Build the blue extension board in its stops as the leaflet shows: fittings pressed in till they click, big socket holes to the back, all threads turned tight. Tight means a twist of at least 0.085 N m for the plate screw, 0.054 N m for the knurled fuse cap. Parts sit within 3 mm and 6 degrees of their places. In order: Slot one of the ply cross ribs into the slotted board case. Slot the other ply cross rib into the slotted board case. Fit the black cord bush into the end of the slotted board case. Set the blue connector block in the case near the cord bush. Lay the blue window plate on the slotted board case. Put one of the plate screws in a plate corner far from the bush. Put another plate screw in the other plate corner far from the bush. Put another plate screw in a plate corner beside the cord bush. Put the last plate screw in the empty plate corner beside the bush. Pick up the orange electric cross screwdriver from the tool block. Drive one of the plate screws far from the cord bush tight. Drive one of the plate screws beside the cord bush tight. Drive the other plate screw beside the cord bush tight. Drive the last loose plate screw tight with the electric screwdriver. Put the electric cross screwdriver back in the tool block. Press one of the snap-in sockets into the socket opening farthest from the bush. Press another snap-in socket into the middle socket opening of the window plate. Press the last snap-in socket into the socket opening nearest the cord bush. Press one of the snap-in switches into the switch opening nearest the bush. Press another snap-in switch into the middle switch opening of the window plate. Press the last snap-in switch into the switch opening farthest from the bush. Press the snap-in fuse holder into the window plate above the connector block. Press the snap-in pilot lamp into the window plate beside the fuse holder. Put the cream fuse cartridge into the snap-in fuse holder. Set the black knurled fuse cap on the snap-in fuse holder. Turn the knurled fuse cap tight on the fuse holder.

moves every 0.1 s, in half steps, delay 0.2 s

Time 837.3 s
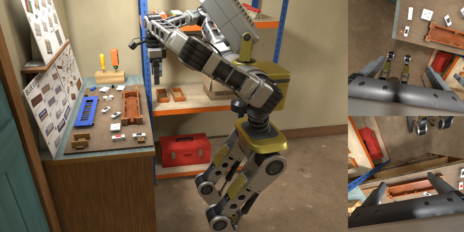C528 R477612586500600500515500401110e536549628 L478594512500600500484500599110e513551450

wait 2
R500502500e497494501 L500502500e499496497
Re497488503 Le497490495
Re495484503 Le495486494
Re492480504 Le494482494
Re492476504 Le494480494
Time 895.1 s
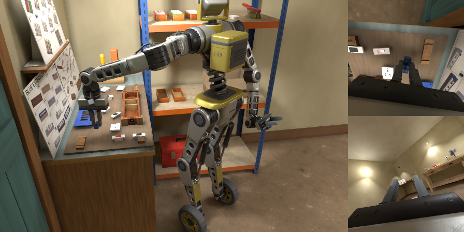C528 R641677576548451427426522437040e615636638 L417642498500600500400500498017e482564487

B500500551
L499500502 B500500544
B500500537
B500500529
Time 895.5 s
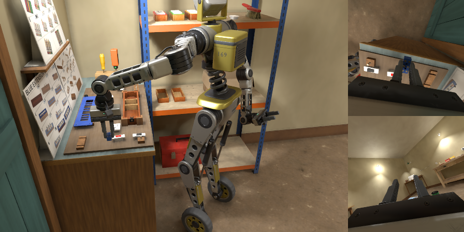C528 R643677591559451436437522425040e605636648 L435642477500600500402500482017e501564477

B500500521
L497498501 B500500513
R499500497 B500500506
hold
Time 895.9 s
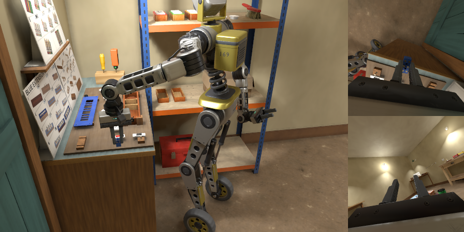C528 R642677598564451441444522420040e600636653 L444642468500600500403500474017e512564472

hold
hold
L500500521500512500500
L500502548500528500500
L501504578500546500500
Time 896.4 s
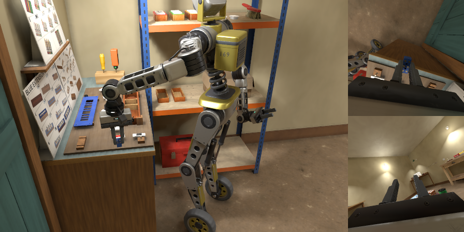C528 R642677598564451441444522420040e599636653 L444641467500600500404500473017e513564472

L501504597500556500500
L500504607502562501500e479504502
L499506609502564501500e472510502
L499506609500564500500e466510502
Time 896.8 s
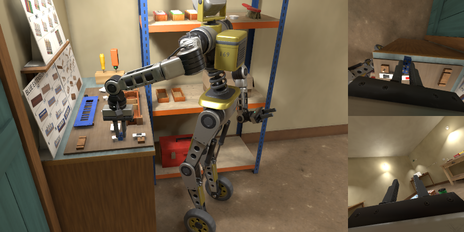C528 R642677598564451441444522420040e599636653 L444642482500600500400500504017e511563472

L499506609500564500500
L499504609503564499500
L501506609503564499500
L502506607500564500500
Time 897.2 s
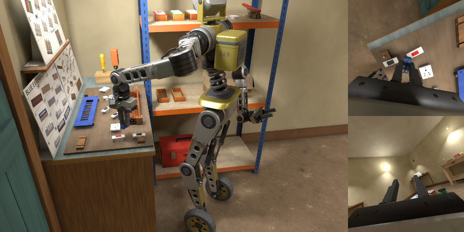C528 R642677598564451441444522420040e599636653 L444643506500600500413500550017e504565473

L499506609500564500500
L499506609500564500500
L501508605502562501500
L501518584502550501500
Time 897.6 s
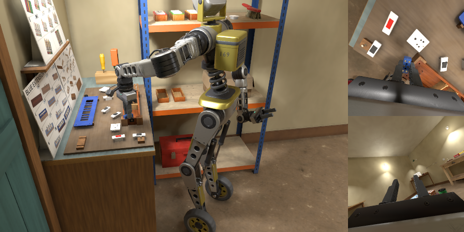C528 R642677598564451441444522420040e599636653 L444645530500600500447500585017e488567477

L500532559500534500500
L501540530500518500500
L500536508
L500522500
